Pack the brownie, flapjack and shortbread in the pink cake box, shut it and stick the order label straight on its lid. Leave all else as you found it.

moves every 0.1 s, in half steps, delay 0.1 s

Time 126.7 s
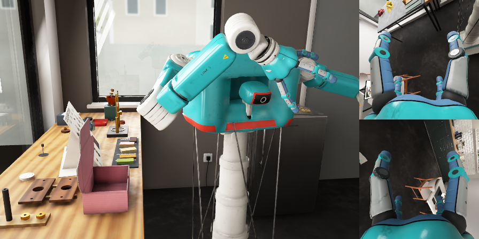C514 R573522429581552527543479412126t500427623i572500623m500572623r428500623e485541444 L674520501439563452437498578126t500573623i573500623m500427623r427500623e705545568

B504498448
R499498499 L499498499 B504496443
B505495439
B505493437
B505491434
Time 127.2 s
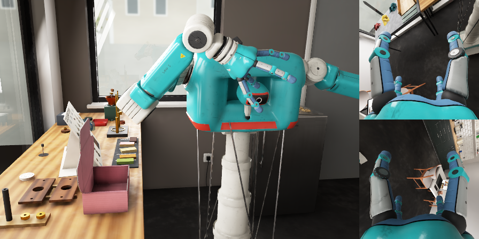C514 R549522427585552509523479405126t500427623i572500623m500572623r428500623e464541463 L663520475430563467456498590126t500573623i573500623m500427623r427500623e707545530

B505489431
B505487431
B505485431
R499498501 L500498500 B506483428
B507480425
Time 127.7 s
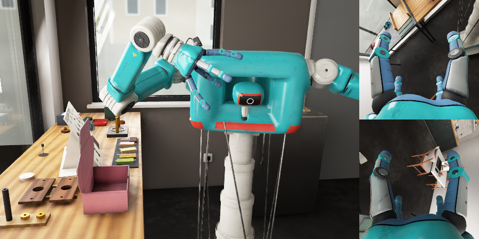C514 R522522431585552488499479402126t500427623i572500623m500572623r428500623e450541485 L644520449424563486479497598126t500573623i573500623m500427623r427500623e702545495

B508478424
B508476424
B509473425
L499498501 B510470429
B511468432
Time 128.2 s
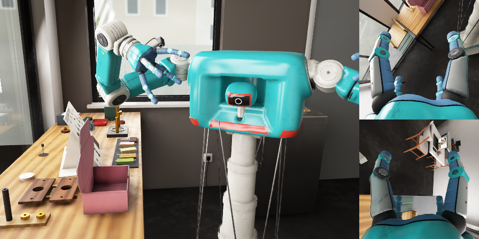C514 R489522447576552461467479408126t500427623i572500623m500572623r428500623e438541521 L611520424423563511512497599126t500573623i573500623m500427623r427500623e680545449

B510466434
B509464436
B509461438
B509459439
B508457440
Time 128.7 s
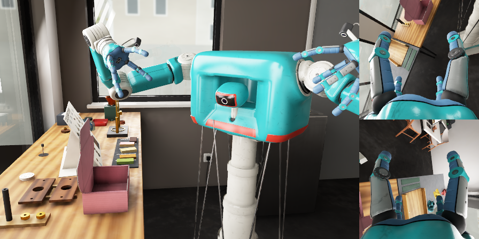C514 R460522471558552437438479425126t500427623i572500623m500572623r428500623e438541561 L567520409431563536545498589126t500573623i573500623m500427623r427500623e637545405

B507455442
B506452446
B506450450
B506448452
B505446456
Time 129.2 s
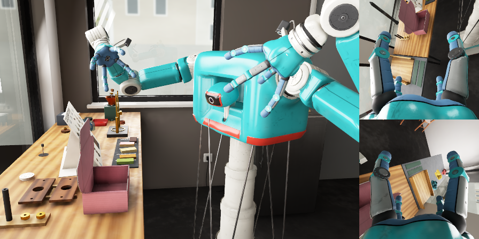C514 R445522494541552425421479443126t500427623i572500623m500572623r428500623e445541584 L532520407443563553566497575126t500573623i573500623m500427623r427500623e603545387

B504444459
B503442465
L501498501 B502440470
B502438474
B501436479
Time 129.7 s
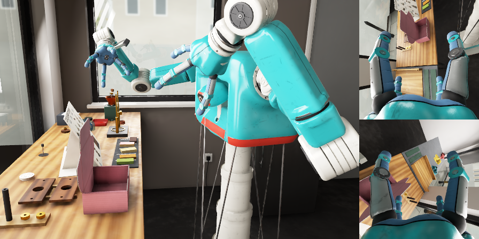C514 R436522516523552418410479461126t500427623i572500623m500572623r428500623e455541603 L502520412456563564581497559126t500573623i573500623m500427623r427500623e567545377

B500435484
B499434490
B499432496
B498431501
B497430506
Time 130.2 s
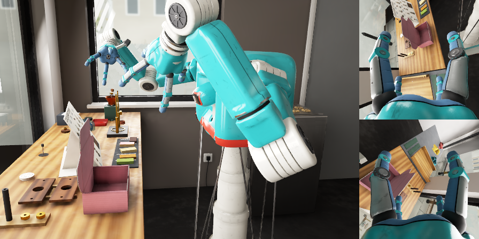C514 R432522530512552415406479473126t500427623i572500623m500572623r428500623e463541614 L484521418464563569588497548126t500573623i573500623m500427623r427500623e545545375

L508496497 B496431500
hold
L499498504
hold
hold
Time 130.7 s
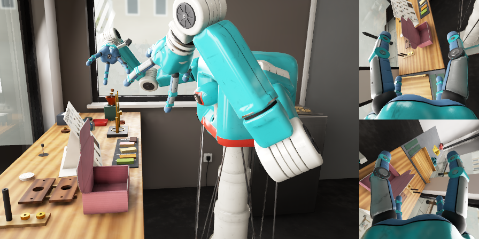C514 R433522532511552415406479475126t500427623i572500623m500572623r428500623e466541616 L484520419465563569588498547126t500573623i573500623m500427623r427500623e541546376

R503496494
hold
hold
hold
hold
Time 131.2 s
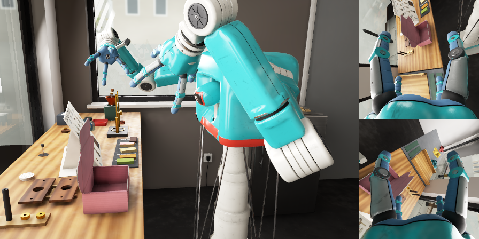C514 R434522527515552416407479471126t500427623i572500623m500572623r428500623e463541614 L489520417462563568587498550126t500573623i573500623m500427623r427500623e547546376

hold
R503498494 L504500496 B499499511
R507506490500498500500e497510492 L513508493500498500500e500518503
R506520503e499526499 L513522501e493536504
R500542497e497542494 L501536501e492550503
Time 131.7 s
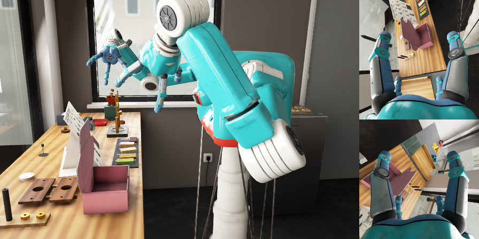C514 R433523533511552415405479475126t500427623i572500623m500572623r428500623e466542616 L484522420466563570589497546126t500573623i573500623m500427623r427500623e542547377

R496550496e499552499 L496552496e492558506
R504548501e501552501 L500550500e492558506
R509540508e502546504 L503540506e490548504
R503538508500502500500e500542506 L499536504500502500500e490544502
R497538503e499542501 L496538502e492544500
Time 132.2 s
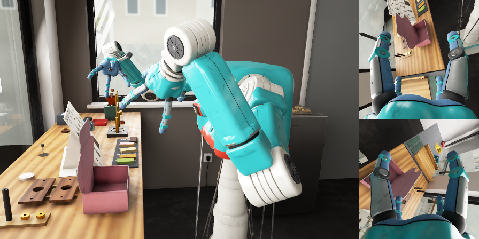C514 R433536532512552415406479474126t500427623i572500623m500572623r428500623e464555615 L485534419464563569588497548126t500573623i573500623m500427623r427500623e542561378

R500538500e497544500 L500538500e493546502
R504538501e497544500 L503538500e493548502
R504536501e497542500 L503536500e492546503
R500526500e496534499 L501528501e490538502
R501512499e494522497 L501514501e490524499
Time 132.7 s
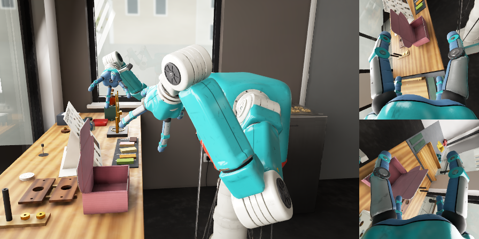C514 R433547532512552415406479474126t500427623i572500623m500572623r428500623e464566616 L484545419465563569588497547126t500573623i573500623m500427623r427500623e540573378

hold
L503496500
hold
R501500501
Rt500501500 Lt500499500i498500500m500502500r502500500
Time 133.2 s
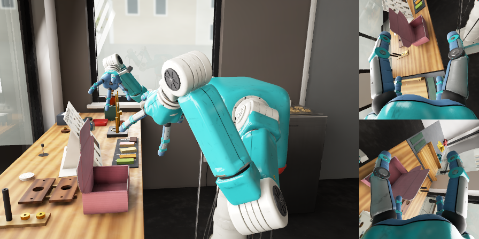C514 R433548532512552415406479474126t500427623i572500623m500572623r428500623e463569615 L484547420465563569588497547126t500573623i573500623m500427623r427500623e538575378

R500498506496506502500 L492504506501502501500t500496501i494500502m500506502r506500502e503500500
R500498511489512500500t500501500i499500500m500499500r501500500 L478510515501506501500t500499500i499500500m500501500r501500500e507492496
R496494521476522502500t500503501i494500502m500494502r506500502 L454516528503508503500t500496501i495500502m500505502r505500502e507480493
R489490526465532502500t500501500i499500500m500499500r501500500 L432524540503510503500t500484504i476500504m500524504r524500504e486482497
R485484533455538504500t500505501i494500502m500494502r506500502 L415528549502512504500t500496499i497500499m500503499r503500499
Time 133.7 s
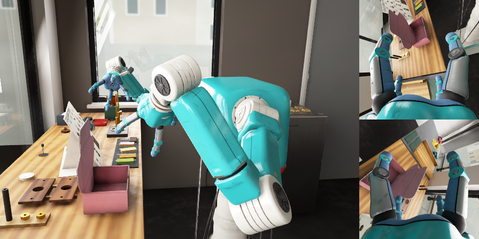C514 R432548535500541409404476489126t500430624i570500624m500570624r430500624e469577621 L477550424468562572590497543124t500569624i568500625m500432624r432500625e538572377

R482482539449540507500t500499499i502500499m500502499r498500499 L405528556499512504500t500498498i500500497m500500497r500500497
R481478546446540510500t500505501i493500502m500493502r507500502 L404528560494512503500t500502497i507500496m500493496r493500496
R483476553448542511500t500498500i503500499m500503499r497500499 L407534563490514504500t500498499i499500498m500501498r501500498
R486474561447542512500t500503501i497500501m500497501r503500501 L411542561486514506500t500496500
R487474568447540515500t500514502i480500503m500480503r520500503e567584473 L414548561480514506500t500494500i494500500m500506500r506500500
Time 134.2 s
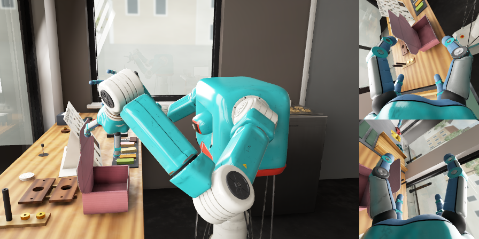C514 R426542547463495407410475537122t500432624i567500625m500567625r433500625e485599625 L452559439476564573595502531110t500562623i561500623m500439623r439500623e515572386

R489478575448540517500t500502499i499500499m500499499r501500499 L415552560476514508500i495500500m500505500r505500500
R493480582450542521500t500500498i502500497m500502497r498500497 L418556560475514509500t500495500i493500500m500507500r507500500
R499482588451542525500t500497499i505500498m500505498r495500498 L428558555473512510500t500492500
R505484593454542528500t500511501i485500501m500485501r515500501 L439552547475512509500t500492500i495500500m500505500r505500500
R510490582467538529500t500500499i501500499m500501499r499500499 L457536531480510506500i495500500m500505500r505500500
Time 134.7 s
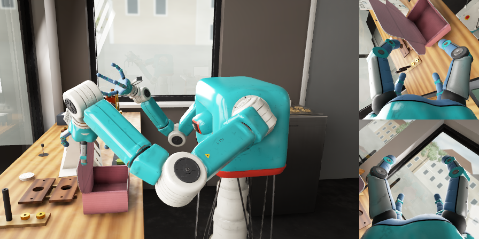C514 R423536566440452436433486573113t500436624i563500624m500563624r437500624e500615616 L432574453479576561598512517095t500554623i554500623m500446623r446500623e500570397

R513494565484532529500i503500498m500503498r497500498e535524475 L476520519489506503500t500501500i495500500m500505500r505500500
R514496555494530530500t500495499i507500498m500507498r493500498e518526432 L487510510494502503500t500501500
R521498545505530538500 L494506506496502502500t500499500
R526502536519530546500t500501500 L497502503t500497500i493500500m500507500r507500500
R532506528531530549500i499500500m500499500r501500500 Lt500488499i481500498m500519498r519500498
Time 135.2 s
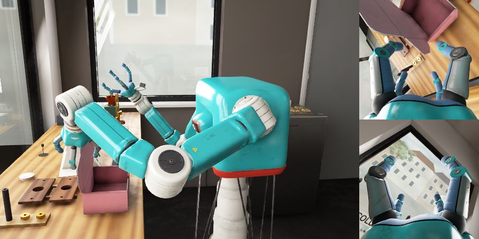C514 R426534585443427462462483591111t500437623i562500624m500562624r438500624e508623600 L425580458480582554598517510085t500550623i548500623m500451623r452500623e494569403

R533512521538528550500t500502500i500500499m500500499r500500499 Lt500497500i495500500m500505500r505500500
R531516513541524550500t500504500i497500500m500497500r503500500 Lt500502500i506500500m500494500r494500500
R530520509545520549500t500511501i486500502m500486502r514500502
R527528506548516548500t500503500i494500501m500494501r506500501
R527534504549514547500t500509500i484500500m500484500r516500500 L503496500
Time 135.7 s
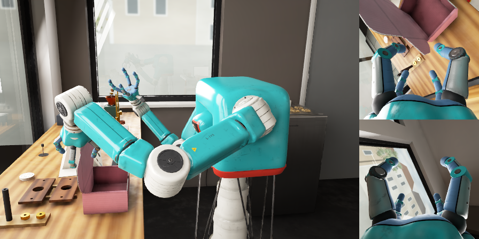C514 R435539590469422447500444583102t500443624i558500624m500558624r442500624e504622592 L424580458481582554598517510079t500547623i545500623m500455623r455500623e493569403

R524538504550510546500t500497500i500500499m500500499r500500499
R521544504553508543500t500497500i506500499m500506499r494500499
R520552505555504541500t500495499
R517556508556502540500t500499499i504500499m500504499r496500499
R513560512557500536500i501500499m500501499r499500499
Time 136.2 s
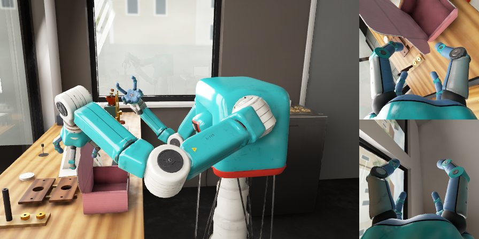C514 R442553591493451413539419543099t500443623i556500624m500556624r444500624e498617610 L424580458481582554598517510083t500548623i548500623m500452623r452500623e493569403

R510564515559500534500t500501500e496472571
R506564520561498531500e509464592
R503564525563496530500t500501500i499500500m500499500r501500500e519450610
R501554534563496527500e524434614
R498542542563496524500e522420610
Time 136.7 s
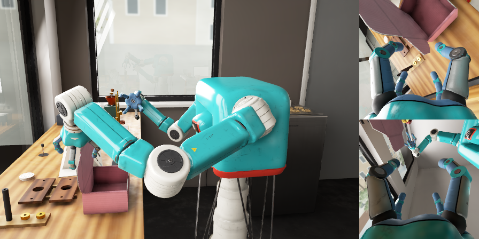C514 R443570595503498400561421503098t500444623i556500623m500556623r444500623e500609629 L424580458481582554598517510083t500548623i548500623m500452623r452500623e493569403

R495530548566496521500t500502500i495500500m500495500r505500500e518404603
R493520554565496518500t500508500i488500500m500488500r512500500e516390593
R490512562565496516500t500504500i494500500m500494500r506500500e514380580
R492508569567496514500t500499500i501500500m500501500r499500500e513382562
R489508575567496514500t500498500e511392544
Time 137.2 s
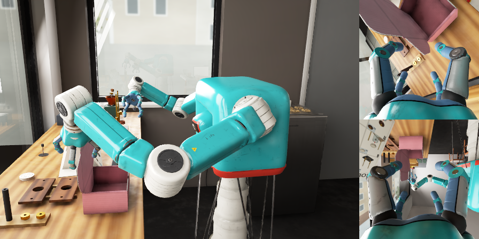C514 R441580609503555417575444465084t500450623i548500623m500548623r453500623e504582655 L424580458481582554598517510083t500548623i548500623m500452623r452500623e493569403

R488508579567496511500i503500500m500503500r497500500e509398531
R488514585568498510500t500501500e506416520
R486518587568500510500t500502500i499500500m500499500e502440510
R486526589568500507500e503456506
R486532592567500506500r501500500e500468503
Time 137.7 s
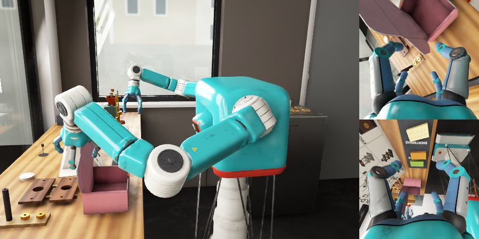C514 R437585632497594465581481444089t500448623i551500623m500551623r449500623e506558662 L424580458481582554598517510083t500548623i548500623m500452623r452500623e493569403

R486536592567502506500t500503500i495500500m500495500r505500500
R488542594568504507500t500508500i489500500m500489500r512500500
R488548594569504506500t500503500i494500500m500494500r506500500
R488552594569504506500t500499500i501500500m500501500r499500500
R488556585564504506500t500497500
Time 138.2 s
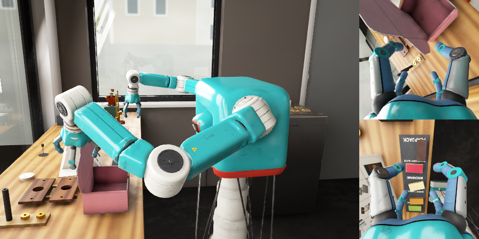C514 R433596658493596527579522443075t500455623i543500623m500543623r457500623e507553663 L424580458481582554598517510083t500548623i548500623m500452623r452500623e493569403

R490558574555504503500t500501500i503500500m500503500r497500500
R493548557541504503500t500501500i502500500m500502500r498500500
R495526537528504502500t500501500
R500508520516502501500t500499500
R502498507
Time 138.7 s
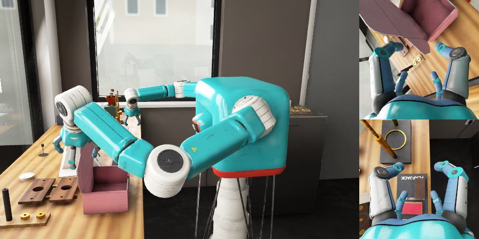C514 R431609677492575566577547456081t500453623i547500623m500547623r453500623e504560661 L424580458481582554598517510083t500548623i548500623m500452623r452500623e493569403

R503498503501500501500
hold
hold
hold
hold
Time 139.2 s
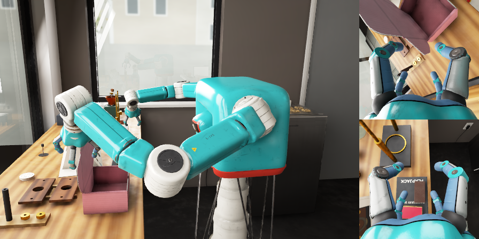C514 R431609678491573568576549458082t500452623i547500623m500547623r452500623e504560661 L424580458481582554598517510083t500548623i548500623m500452623r452500623e493569403

R504494498 L503494500
hold
hold
L503498500
hold
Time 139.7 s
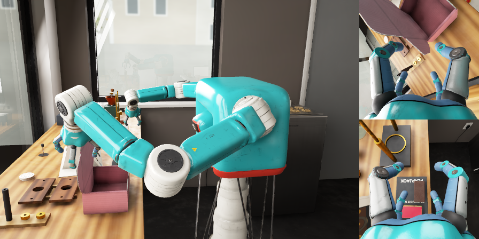C514 R431609678491573568576549457082t500452623i547500623m500547623r452500623e504560661 L424580458481582554598517510083t500548623i548500623m500452623r452500623e493569403

R500500500
R501516499
R503534500
R503556500
R501568499
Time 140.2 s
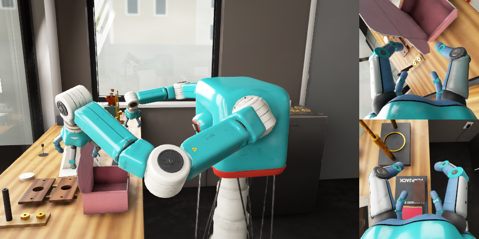C514 R431612678491573568576549457082t500452623i547500623m500547623r452500623e504562661 L425580458481582554598517510083t500548623i548500623m500452623r452500623e493569403

R503568497
R503560500
R503546500
R501532499
R500514500
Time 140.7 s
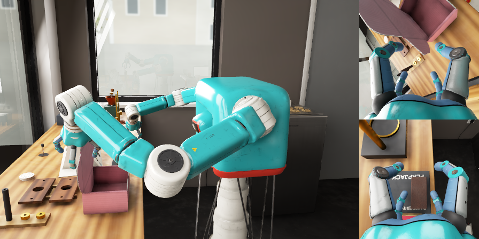C514 R431630678491573568576549457082t500452623i547500623m500547623r452500623e503572658 L425580458481582554598517510083t500548623i548500623m500452623r452500623e493569403

hold
hold
R501498499t500501500i499500500m500499500r501500500
R501500499t500509500i491500500m500491500r509500500
R503504500t500512500i488500500m500488500r512500500
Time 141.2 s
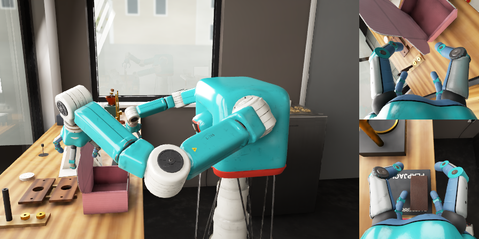C514 R431632678491573568576549457082t500453623i547500623m500547623r452500623e503572658 L425580458481582554598517510083t500548623i548500623m500452623r452500623e493569403

R501506501t500502500i496500500m500496500r504500500
R501506501t500504499i494500499m500494499r506500499
R501504499t500501500i499500500m500499500r501500500
R503506500t500506499i494500499m500494499r506500499
R503506500
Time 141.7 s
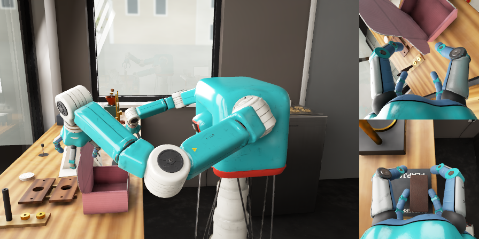C514 R431634678491573568576549457063t500462623i538500623m500538623r462500623e503573658 L425580458481582554598517510083t500548623i548500623m500452623r452500623e493569403

R501504501i495500499m500495499r505500499
R501502501t500502500i497500500m500496500
Rr504500500
hold
R501498501t500498501i503500501m500500501r501500501
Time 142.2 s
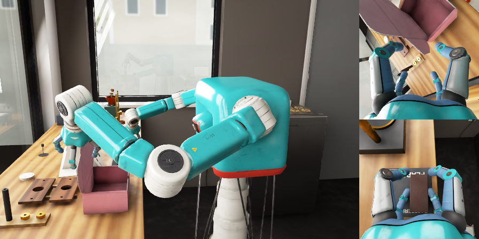C514 R431635677491573568576549457056t500466622i533500622m500535622r464500622e502574657 L425580458481582554598517510083t500548623i548500623m500452623r452500623e493569403

R501478501t500498501i503500501
R503452500
R501420490500498500500
R502402474500492500500
R501422435500480500500m500498500
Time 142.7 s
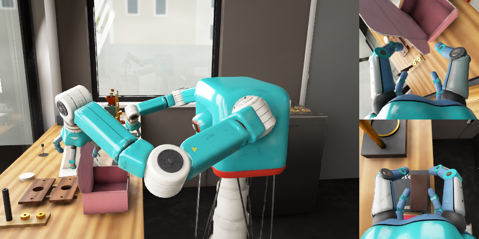C514 R431626677491573568577548458059t500465623i535500623m500537624r464500623e503569659 L425580458481582554598517510083t500548623i548500623m500452623r452500623e493569403

R503458398500470500500
R503480378500466500500
R503486373500466500500m500497499r502500500
R504490371500464500500
R504488374500464500500e471530478
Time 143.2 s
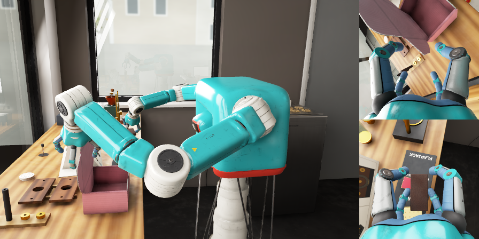C514 R431614651474573563585549479058t500465623i535500623m500536624r464500623e502565660 L425580458481582554598517510083t500548623i548500623m500452623r452500623e493569403

R503488373500464500500e464536471
R503488375500464500500
R503488375500464500500r503500500
R504488374500464500500
R504488374500464500500
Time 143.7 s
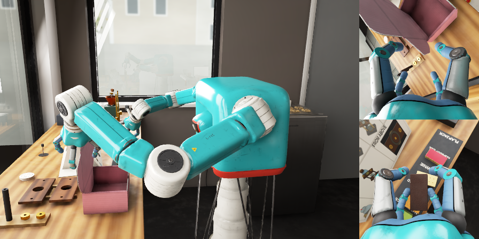C514 R432612613453573550587549512057t500465623i535500623m500535623r464500624e489575648 L425580458481582554598517510083t500548623i548500623m500452623r452500623e493569403

R504488374500464500500r503500499
R503488375500464500500
R503488375500464500500e450524428
R504488374500464500500e453520425
R504488374500464500500e455514423
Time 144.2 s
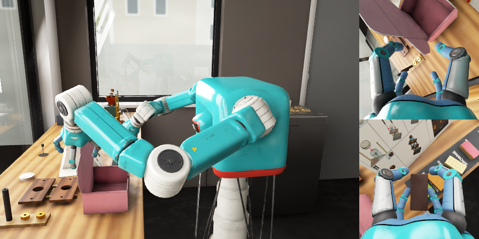C514 R432610582440573533579548537058t500465623i535500623m500535623r465500623e478580634 L425580458481582554598517510083t500548623i548500623m500452623r452500623e493569403

R504490377500464500500e459508422
R503492375500466500500r502500499e461504419
R503492375500468500500e466502414
R504494377500468500500e473500413
R506498375499470501500e478498413
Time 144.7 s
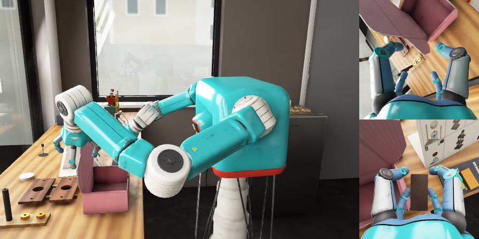C514 R432608548433573513564548560058t500465623i535500623m500535623r465500623e467581611 L425580458481582554598517510083t500548623i548500623m500452623r452500623e493569403

R504500374499472501500m500497500e484496410
R504502374500472500500e488494408
R504502374500472500500e494492411
R505500382500474500500r502500500e498490415
R505500391500476500500e503488425
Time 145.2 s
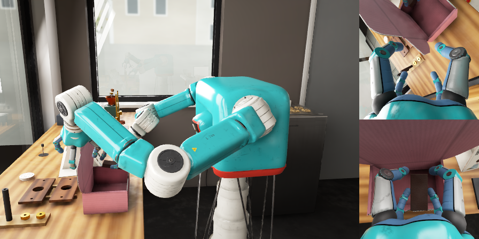C514 R433609513432573495546548575057t500465623i535500623m500535623r465500623e463580587 L424580458481582554598517510083t500548623i548500623m500452623r452500623e493569403

R504500415500480500500e504492440
R503498442499486501500m500498499
R502498472
hold
hold
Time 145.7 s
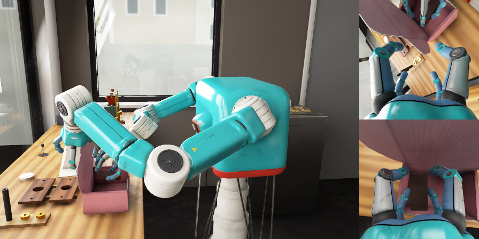C514 R433610493433573485534548581057t500465623i535500623m500535623r465500623e464578573 L424580458481582554598517510083t500548623i548500623m500452623r452500623e493569403

hold
hold
R497512500
R493532499
R486556497
R480572498r502500500
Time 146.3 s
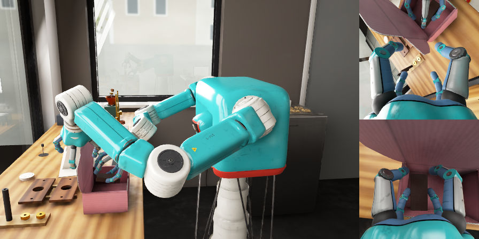C514 R432613493433573485534548581057t500465623i535500623m500535623r465500623e464579573 L425580458481582554598517510083t500548623i548500623m500452623r452500623e493569403

R483578498
R487572499m500499500
R494556500
R500536500t500496500i504500500m500503500r498500500
R503518500t500494500i506500500m500506500r495500500
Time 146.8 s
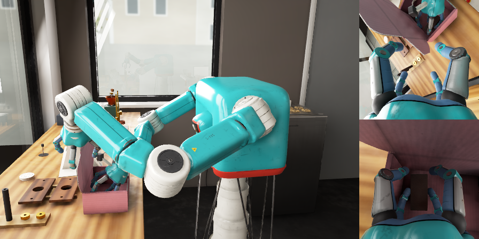C514 R428633493433573485534548581058t500464623i535500623m500535623r465500623e468587572 L424580458481582554598517510083t500548623i548500623m500452623r452500623e493569403

R500502500m500507500r494500500
Rm500504500
hold
Rr499500500
hold
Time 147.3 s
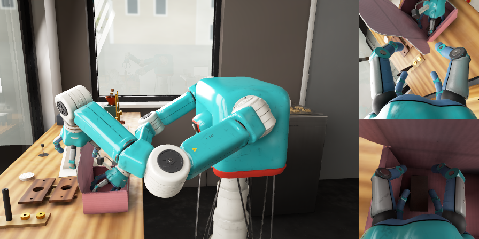C514 R428635493433573485534548581069t500459623i541500623m500541623r459500623e468587572 L425580458481582554598517510083t500548623i548500623m500452623r452500623e493569403

R503494500
R503492500
R501492501
R501490501
R503470500
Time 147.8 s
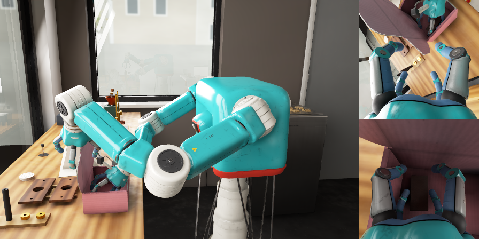C514 R428634493433573485534548581069t500459623i541500623m500541623r459500623e468587572 L425580458481582554598517510083t500548623i548500623m500452623r452500623e493569403

R506446500t500498500i502500500m500502500r498500500
R517416502e486472503
R527396509t500497500i504500500m500504500r496500500e482466507
R528398538501502499500m500503500e479468530
R520418572t500498500i503500500
